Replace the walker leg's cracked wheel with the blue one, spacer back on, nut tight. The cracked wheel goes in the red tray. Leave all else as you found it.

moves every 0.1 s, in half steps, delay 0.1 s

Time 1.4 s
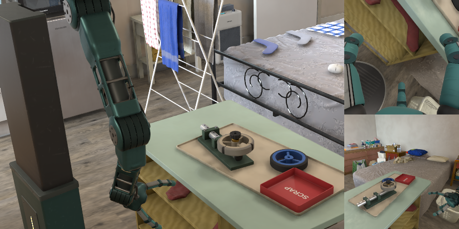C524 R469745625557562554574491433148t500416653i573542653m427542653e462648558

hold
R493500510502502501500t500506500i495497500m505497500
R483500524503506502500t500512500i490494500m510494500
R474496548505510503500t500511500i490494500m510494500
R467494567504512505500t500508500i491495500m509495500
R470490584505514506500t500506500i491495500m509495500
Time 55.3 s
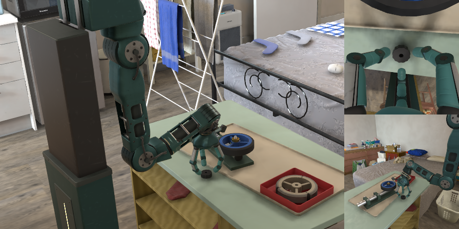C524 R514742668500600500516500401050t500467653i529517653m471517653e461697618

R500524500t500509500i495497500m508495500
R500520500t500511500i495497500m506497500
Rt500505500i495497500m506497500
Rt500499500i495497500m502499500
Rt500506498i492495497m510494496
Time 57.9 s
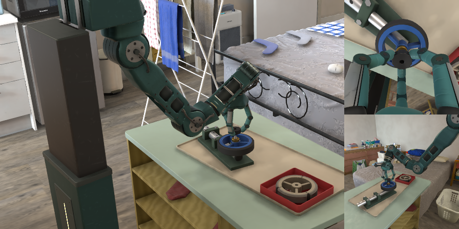C524 R543716690500600500555500417033t500477652i522513652m478513652e501682643

Rm515489492
Rt500513494i484490492m517488491
R498504499t500514494i483489491m519487490
R498508499t500515494m519487490
R498510499m519487490
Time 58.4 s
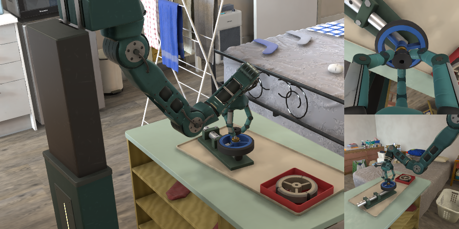C524 R543717690500600500556500417033t500476652i522513652m478513652e500682642

R500510500i483489491m519487490
R500512500m519487490
R500510500i483489491m519487490
R500508500500508500500t500516493i481489490m520486489
R501502498500518500500m520486489
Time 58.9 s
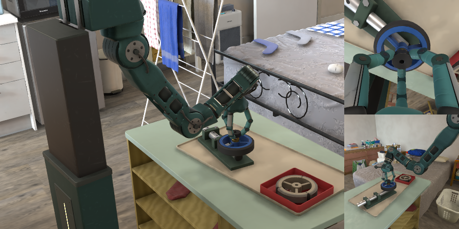C524 R543719690500600500554500416033t500476652i522513652m478513652e499683642

R501502498500530500500t500518492i479487489m522485487
R501502498500544500500t500520490i476486486m525483485
R501502498498570499500t500521490i475485485m526483484
R500502497498592499500m526483484
R501502496500606500500i476485486m525483484
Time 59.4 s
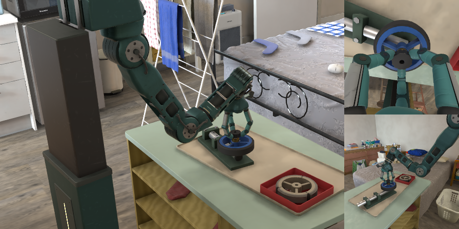C524 R543719690500600500505500400032t500477652i521512652m479512652e493687639

R500502497500608500500m525483484
R500502497501592498500m525482484
R500500497501568498500i476485485m525482484
R500498497498538499500i476485486m525482485
R500496497i476485486m525482485
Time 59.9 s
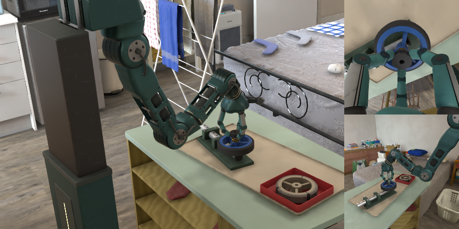C524 R543719690500600500439500421032t500476652i521512652m479512652e486690638

R500494497i476485486m525482484
R500494497500500500500i476485486m525482484
Ri476485486m525482484
Ri476485486m525482484
Rt500516493i481488490m519486489
Rt500506498i493496497m507495497
Rt500499500i501500500m499500500
R500496497500496500500t500499500
R500496497500494500500t500499500i501501500m499501500
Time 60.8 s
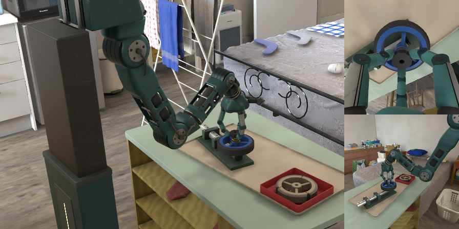C524 R543719690500600500438500421036t500474652i523513652m477513653e486690638

R500498500500486500500t500499500i502501500m499501500
R500498500500472500500t500495500i505503500m495503500
R500498500500450500500t500488499i510506500m491505500
R500500500500436500500t500486500i511507500m489507500
R501500496500440500500
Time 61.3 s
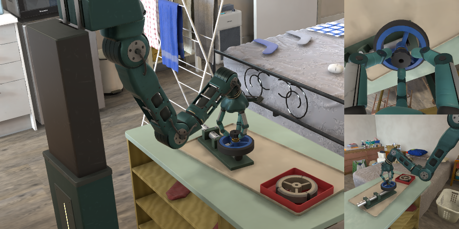C524 R543718690500600500463500407053t500465652i530517652m470517653e489689638

R501500491500456500500
R498498489500472500500
R498498486500486500500
R499500487500494500500
R500500490
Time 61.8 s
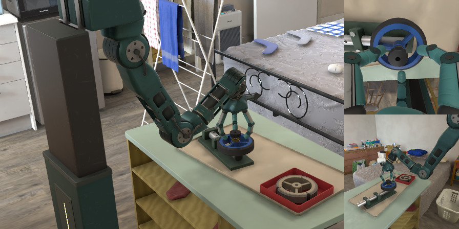C524 R543718687501600500492500400067t500458653i536521652m464521653e491688637

hold
hold
hold
R506500495
R514500488
R520500482
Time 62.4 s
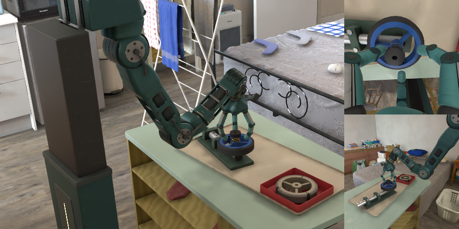C524 R543718685500600500493500400068t500457653i536521652m464521653e491688636

R523500477
R521500471t500504499
R512500462t500505499
R497500459t500506499
R484500460499500502500t500507499
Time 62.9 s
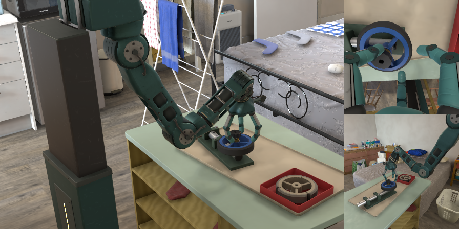C524 R548718679501600500493500400070t500454653i536521652m464521653e493689633

R469500468t500507499
R458500480t500505499
R455502498
R460500511t500498501
R471500524
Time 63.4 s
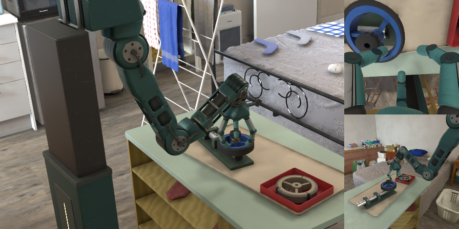C524 R540718673500600500493500400064t500462651i536521652m464521653e486692630

R480502532t500495501
R493502537t500494501
R506500541t500492501
R522500538t500491501
R535500530t500491501
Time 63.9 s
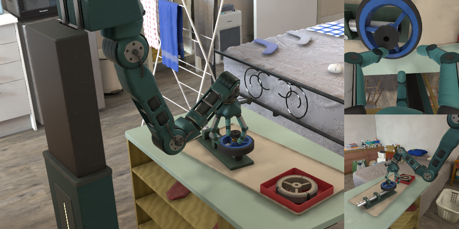C524 R536718682500600500493500400065t500461652i536521652m464521653e486691634

R544500514t500494501
R543500501
R536500487t500500501
R529500479t500502500
R518500471t500504499
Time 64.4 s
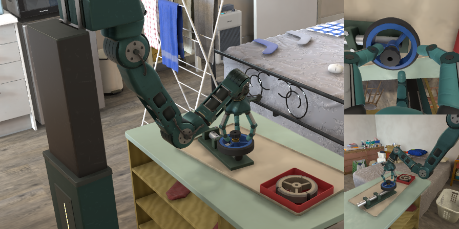C524 R546718683500600500493500400071t500452654i536521652m464521653e493688635

R508500464t500506499
R496500460t500507499
R481500462t500509499
R465500470t500509499
R456500483t500506499
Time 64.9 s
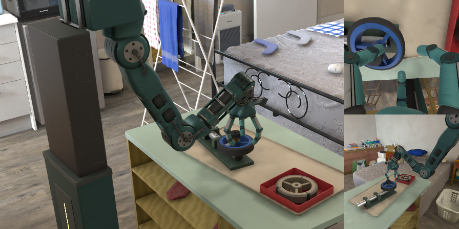C524 R547718674501600500492500400067t500458653i536521652m464521653e490690631

R454500502
R461500517t500498500
R473502528t500497500
R486500534t500495501
R498500538t500493501
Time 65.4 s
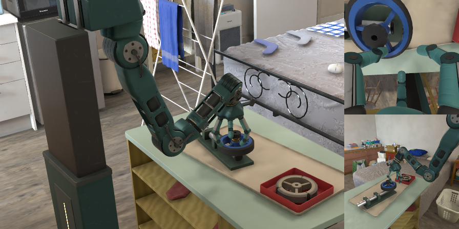C524 R537718676500600500493500400063t500464651i536521652m464521653e484692631

R510500541t500491502
R525500537t500490502
R538500527t500491502
R544500511
R541500497
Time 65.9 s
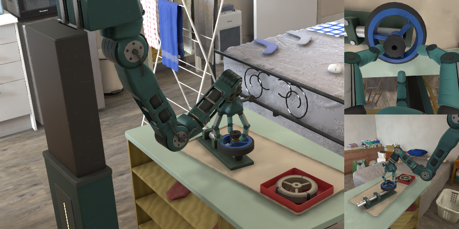C524 R540718685500600500493500400070t500454653i536521652m464521653e490689636

R533500484t500503499
R527500475t500504499
R515500469t500505499
R505500462t500507499
R492500460t500508499
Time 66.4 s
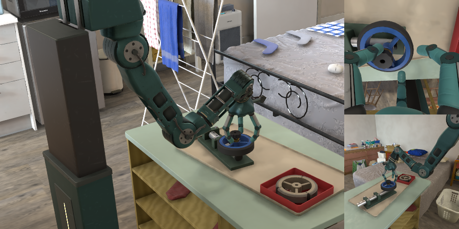C524 R548718680500600500493500400071t500452653i536521652m464521653e493688634

R478500462t500509499
R462500473t500506499
R453500486t500504499
R455500505
R465500519t500498500
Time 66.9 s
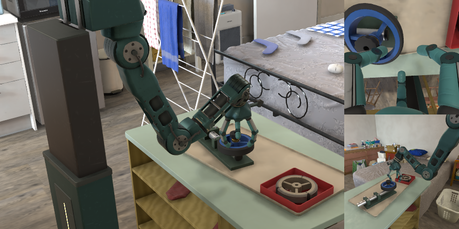C524 R541718673500600500492500400065t500461652i536521652m464521653e486691630

R476502530t500497501
R487500535t500495501
R501500540t500493501
R513500541t500491502
R525500535t500491502
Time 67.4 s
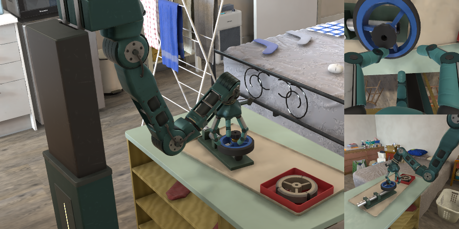C524 R536719681499600500493499400064t500463651i536521652m464521653e486691633

R534500524t500492501
R533500516
R525500510t500498500
R511500505t500503500
Rt500504500
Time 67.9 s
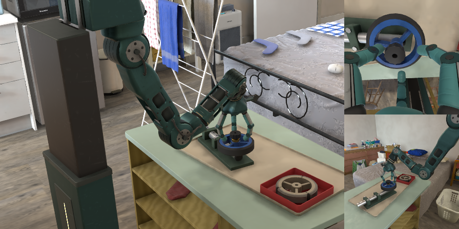C524 R543719686500600500493500400070t500454653i536521652m464521653e491689636

R500498500
hold
hold
hold
R506500495
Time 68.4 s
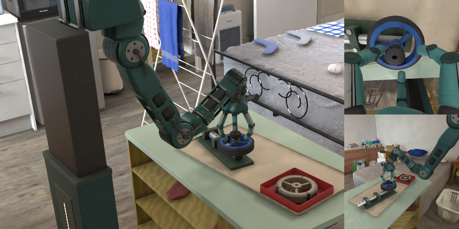C524 R543719686500600500493500400068t500457653i536521652m464521653e491689636

R514500488
R520500482
R523502477t500502499
R520502468t500504499
R511500461t500506499
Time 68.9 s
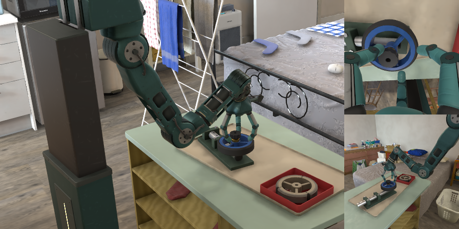C524 R547719682500600500493500400070t500454653i536521652m464521653e493688635

R496500458t500507499
R482502460t500508499
R465500470t500507499
R456500483
R456500500t500499500
